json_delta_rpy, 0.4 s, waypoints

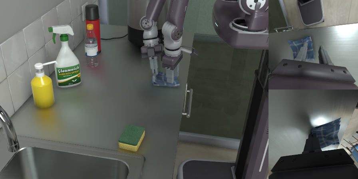R 386 8 22, -19 28 -94, -98 6 21, 4. L 311 122 62, -7 -18 -98, 42 89 -20, 40. Camera 373 1332 709, 7 -86 -51, -100 -9 1

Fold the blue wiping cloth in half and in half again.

{"right": {"position": {"x": 0.2, "y": -0.1, "z": -0.6}, "grip": 0.06}, "left": {"position": {"x": 42.7, "y": -8.8, "z": 3.3}, "rotation": {"roll": -1.0, "pitch": -7.6, "yaw": -26.4}}}
